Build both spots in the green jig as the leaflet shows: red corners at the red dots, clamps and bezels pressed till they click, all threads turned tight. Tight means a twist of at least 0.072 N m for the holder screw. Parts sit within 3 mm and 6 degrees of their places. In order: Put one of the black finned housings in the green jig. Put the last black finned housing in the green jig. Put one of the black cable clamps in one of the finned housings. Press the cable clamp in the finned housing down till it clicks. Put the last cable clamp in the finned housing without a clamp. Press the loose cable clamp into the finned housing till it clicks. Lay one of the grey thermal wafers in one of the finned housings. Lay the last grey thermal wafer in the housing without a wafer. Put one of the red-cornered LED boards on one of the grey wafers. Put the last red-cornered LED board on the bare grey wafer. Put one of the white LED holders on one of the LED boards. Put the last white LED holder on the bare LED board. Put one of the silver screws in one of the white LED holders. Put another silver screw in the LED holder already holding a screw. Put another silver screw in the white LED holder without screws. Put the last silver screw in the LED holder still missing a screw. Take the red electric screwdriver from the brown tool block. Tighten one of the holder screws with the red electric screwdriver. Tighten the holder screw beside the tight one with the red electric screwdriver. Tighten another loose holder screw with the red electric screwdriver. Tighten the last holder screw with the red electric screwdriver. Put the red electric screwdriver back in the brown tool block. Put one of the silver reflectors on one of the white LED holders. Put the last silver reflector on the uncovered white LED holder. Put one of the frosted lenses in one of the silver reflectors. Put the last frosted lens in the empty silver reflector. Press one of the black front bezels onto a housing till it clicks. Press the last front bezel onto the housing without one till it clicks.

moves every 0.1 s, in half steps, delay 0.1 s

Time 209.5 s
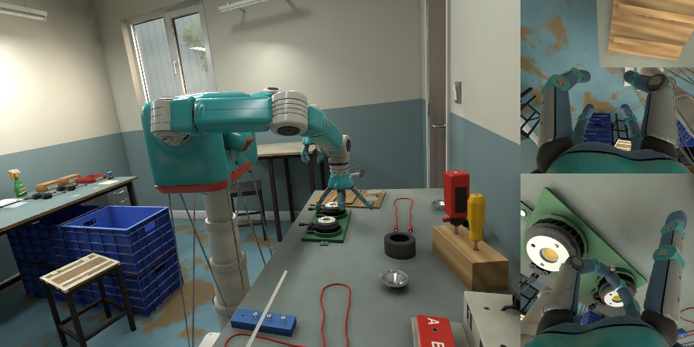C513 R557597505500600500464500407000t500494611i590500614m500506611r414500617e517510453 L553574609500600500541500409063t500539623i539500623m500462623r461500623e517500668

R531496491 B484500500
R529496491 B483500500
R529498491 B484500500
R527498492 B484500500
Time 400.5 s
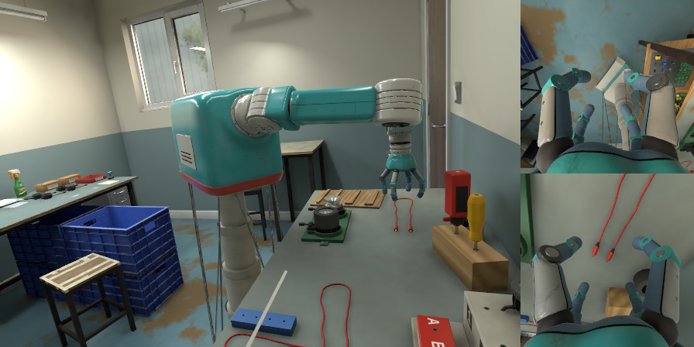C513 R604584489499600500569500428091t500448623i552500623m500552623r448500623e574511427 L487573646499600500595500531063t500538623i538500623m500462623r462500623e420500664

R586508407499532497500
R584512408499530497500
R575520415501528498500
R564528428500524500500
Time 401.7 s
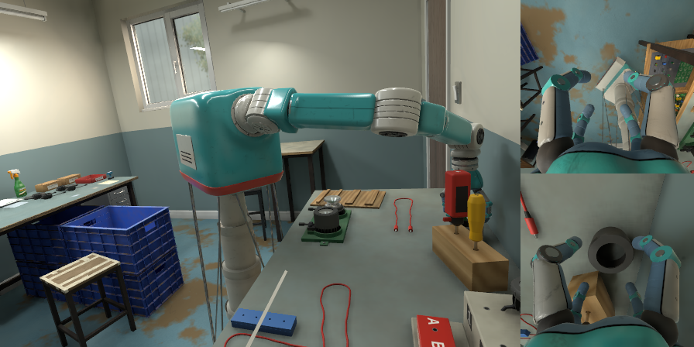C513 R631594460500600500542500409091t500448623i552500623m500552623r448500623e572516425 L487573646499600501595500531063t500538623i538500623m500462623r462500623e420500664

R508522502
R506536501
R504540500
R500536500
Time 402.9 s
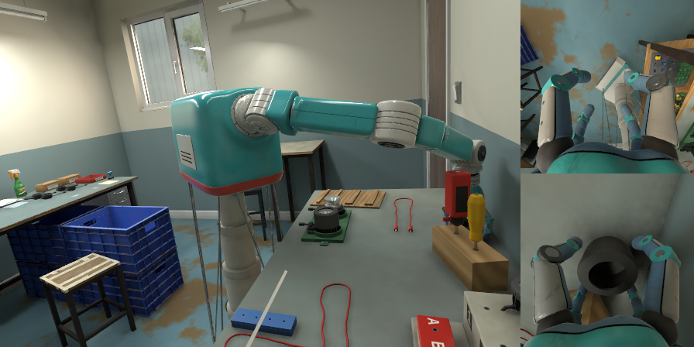C513 R632605461500600500541500409088t500449623i551500623m500550623r450500623e573523429 L487573646499600501595500531063t500538623i538500623m500462623r462500623e420500664

Rt500503500i496500500m500495500r505500500
Ri496500500m500495500r505500500
Ri496500500m500495500r505500500
Rt500503500i495500500m500495500r505500500
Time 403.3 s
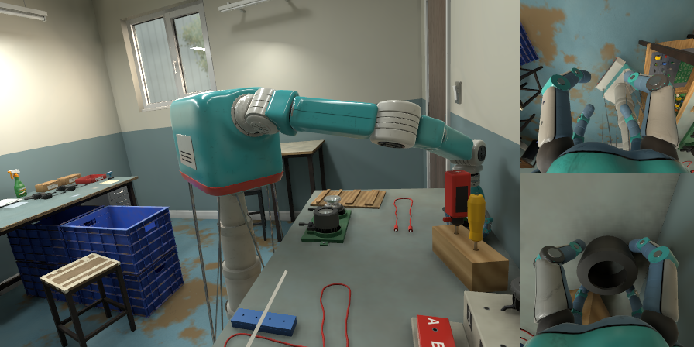C513 R632605461500600500541500409078t500453623i546500623m500544623r456500623e573523429 L487573646499600501595500531063t500538623i538500623m500462623r462500623e420500664

Rt500504500i495500500m500500499r505500500
Rt500504500i500500499m500501500r499500500
Rt500505499i493500499m500492499r508500499
Rt500516497i475500494m500474494r525500494
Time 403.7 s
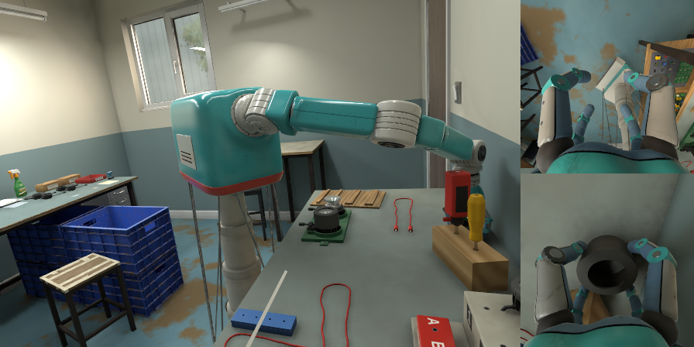C513 R632605461500600500541500409076t500455623i545500623m500545623r456500623e573523429 L487573646499600501595500531063t500538623i538500623m500462623r462500623e420500664

Rt500527493i461500487m500460486r539500486
Rt500530491i457500484m500457482r542500483
Ri458500484
hold
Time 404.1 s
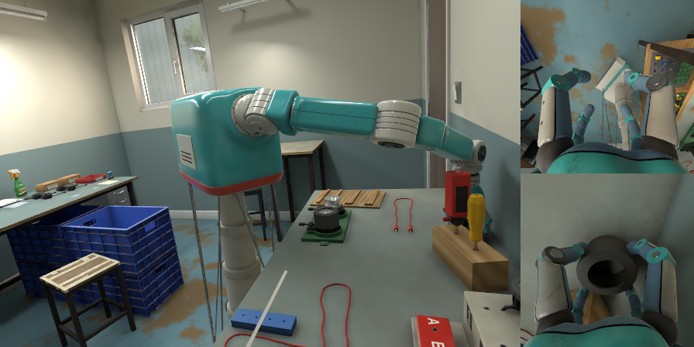C513 R632605461500600500541500409071t500457623i543500623m500541623r459500623e573523429 L487573646499600501595500531063t500538623i538500623m500462623r462500623e420500664

hold
R495480502500498500500
R486462509500492500500
R465448529500480500500
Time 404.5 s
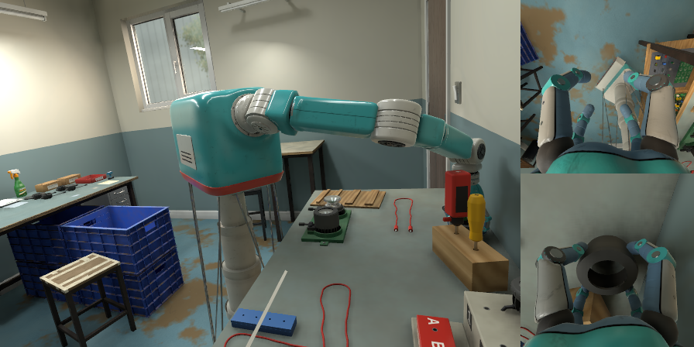C513 R631601461500600500544500410071t500457623i543500623m500541623r459500623e573520427 L487573646499600501595500531063t500538623i538500623m500462623r462500623e420500664

R441444548500468500500e491454473
R422442563500456500500
R411444571501450503500
R408448574501448503500
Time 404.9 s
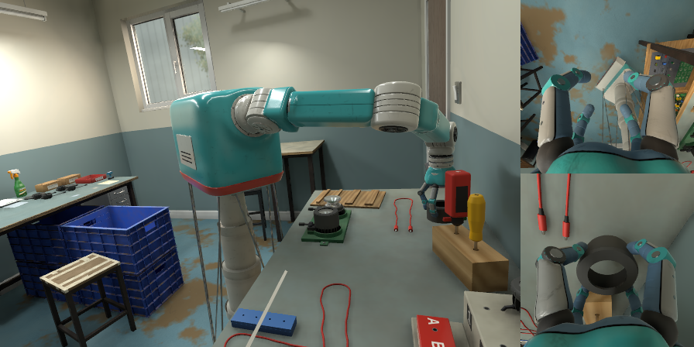C513 R616590474500600500569500427071t500457623i543500623m500541623r459500623e571511422 L487573646499600501595500531063t500538623i538500623m500462623r462500623e420500664

R409452577500448500500
R405456579500446500500
R404460581501444503500
R404462581501444503500
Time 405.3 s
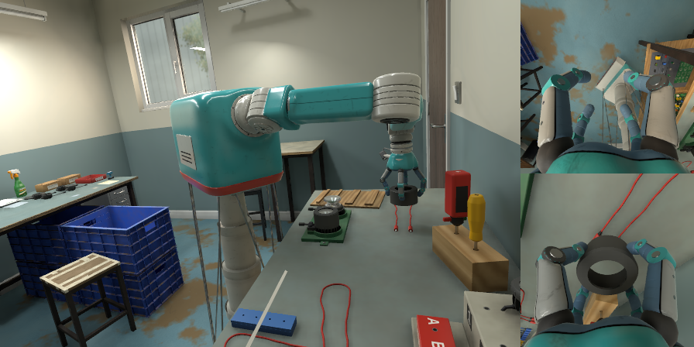C513 R598581489501600500590499456071t500457623i543500623m500541623r459500623e571508423 L487573646499600501595500530063t500538623i538500623m500462623r462500623e420500664

R405464579500446500500
R404468581500446500500
R404472581499444502500e532504573
R409482577499448502500
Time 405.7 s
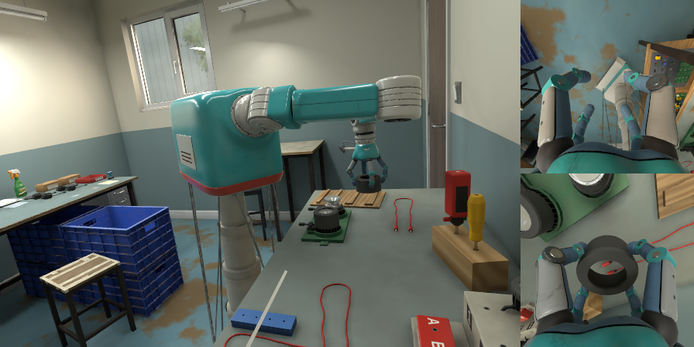C513 R574574509501600500600499502071t500457623i543500623m500541623r459500623e578509437 L487573646499600501595500531063t500538623i538500623m500462623r462500623e420500664

R419492566502454501500
R442504547502468501500i459501484r541501483
R468512526500482500500i459501484r541501483
R486510511499492502500i459501484r541501483
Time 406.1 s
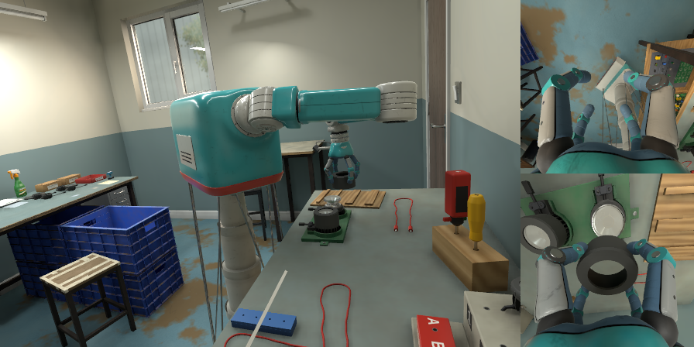C513 R562574519501600500597499525071t500457623i543500623m500541623r459500623e581512448 L487573646499600501595500530063t500538623i538500623m500462623r462500623e420500664

Ri459501484r541501483
R498498499i459501484r541501483
Ri459502484r541502483
Ri459502484r541502483
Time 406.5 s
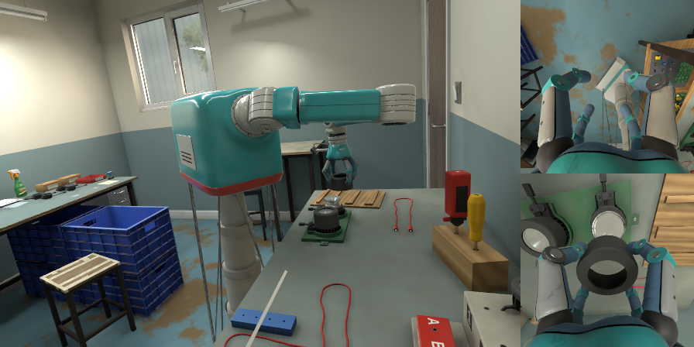C513 R561575519500600500596500528071t500457623i543500623m500541623r459500623e582513450 L487573646499600501595500530063t500538623i538500623m500462623r462500623e420500664

Ri459502484r541502483
Ri459502484r541502483
Ri459502484r541502483
R497500501i459502484r541502483
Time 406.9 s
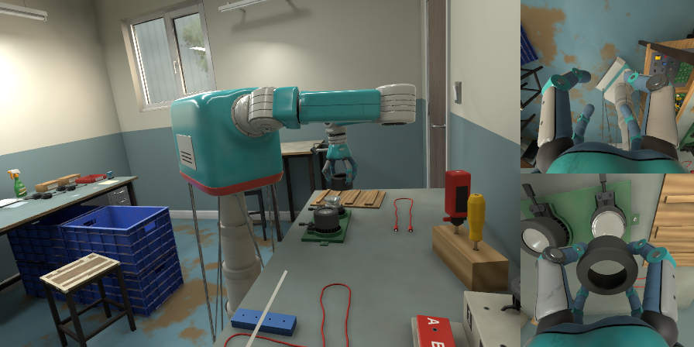C513 R561575519500600500596500528071t500457623i543500623m500541623r459500623e582513450 L487573646499600501595500530063t500538623i538500623m500462623r462500623e420500664

R486508509501500498500i459502484r541502483
R473520518i459502484r541502483
R466528523498500499500i459502484r541502483
R466532523i459502484r541502483
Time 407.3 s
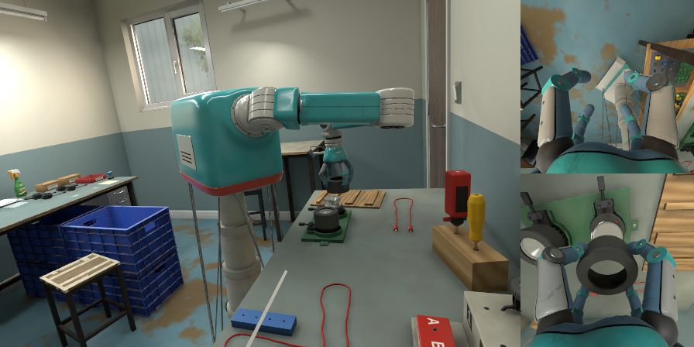C513 R556580523500600499596500527071t500457623i543500623m500541623r459500623e582517456 L487573646499600501595500530063t500538623i538500623m500462623r462500623e420500664

R477534515499500497500i459502484r541502483
R490534506i459502484r541502483
R497534501i459502484r541502483
R498532499i459502484r541502483
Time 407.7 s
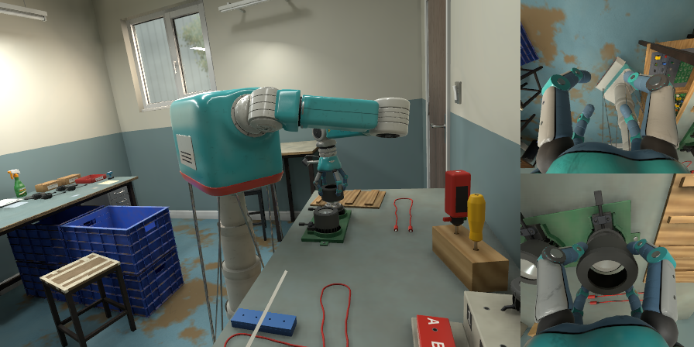C513 R553588525502600499596499527071t500457623i543500623m500541623r459500623e581523460 L487573646499600501595500530063t500538623i538500623m500462623r462500623e420500664

R498532499i459502484r541502483
R498528499i459502484r541502483
R498514499i459502484r541502483
Ri459502484r541502483
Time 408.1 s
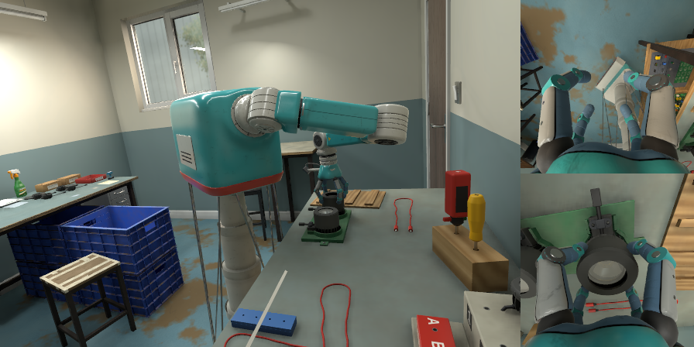C513 R553593525501600499596499527071t500457623i543500623m500542623r459500623e581526460 L487573646499600501595500530063t500538623i538500623m500462623r462500623e420500664

Ri459503484r541502483
Ri459503484r541503483
R499504497i459503484r541503483
R499508497i459503484r541503483
